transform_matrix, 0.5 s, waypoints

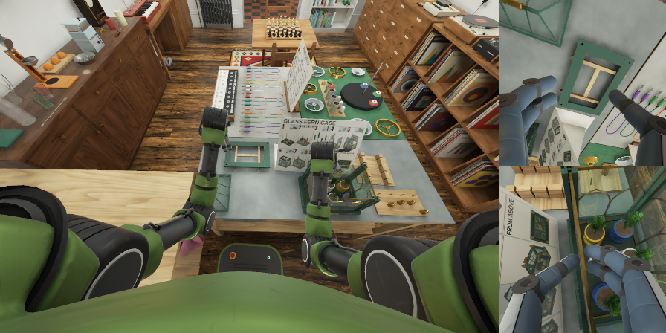R 518 -384 168, -10 -61 -79, -100 4 9, 6, tips 0 -12 145, 12 11 146, -12 11 147. L 594 139 230, 7 -8 -99, 96 29 4, 64, tips 0 41 145, 12 -40 147, -12 -39 146. Base. Camera 101 3 846, 51 3 -86, 5 -100 0
right matrix: 0.020 -0.995 -0.097 0.518 -0.794 0.043 -0.607 -0.384 0.608 0.089 -0.789 0.168; gripper: 0.006; thumb: 0.000 -0.012 0.145; index: 0.012 0.011 0.146; middle: -0.012 0.011 0.147
left matrix: -0.285 0.956 0.069 0.594 0.953 0.290 -0.083 0.139 -0.099 0.042 -0.994 0.230; gripper: 0.064; thumb: 0.000 0.041 0.145; index: 0.012 -0.040 0.147; middle: -0.012 -0.039 0.146
base: 0.000 0.000 0.000

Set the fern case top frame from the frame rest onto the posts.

right matrix: -0.056 -0.973 -0.225 0.474 -0.821 0.173 -0.544 -0.420 0.568 0.154 -0.809 0.216; gripper: 0.011; thumb: 0.000 -0.014 0.145; index: 0.012 0.013 0.147; middle: -0.012 0.013 0.147
left matrix: -0.088 0.996 0.017 0.655 0.996 0.089 -0.027 0.068 -0.029 0.015 -0.999 0.141; middle: -0.012 -0.040 0.146
